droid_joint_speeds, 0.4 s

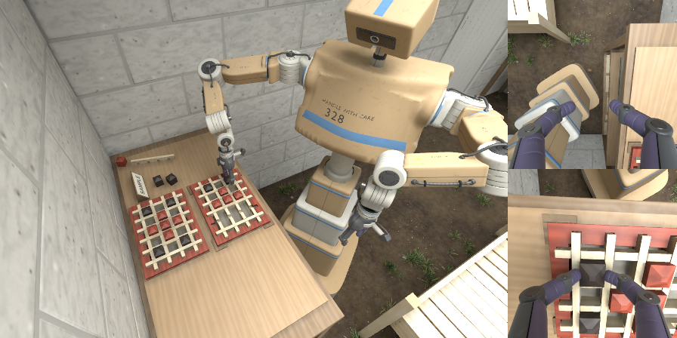R joints 79 65 -107 112 -65 -15 74, 293 -399 860, 1 0 -100, 50 87 1, 28, tips 0 -23 145, 0 22 146. L joints 105 14 -112 103 -69 9 -31, 367 143 977, 0 0 -100, 88 -47 0, 45, tips 0 31 146, 0 -31 146. Torso joints 575. Base. Camera 879 82 1718, -59 -35 -73, -53 85 1

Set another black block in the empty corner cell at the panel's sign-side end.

[-0.01, 0.00, 0.00, 0.00, 0.01, -0.01, 0.00, 0.89, 0.000, -0.019, 0.009, 0.000, 0.028, 0.015, 0.00, 0.00, 0.00, 0.00, 0.00, 0.00, 0.00, 0.64, 0.000, 0.000, 0.000, 0.000, 0.000, 0.000, 0.000, 0.000, 0.000, 0.000]
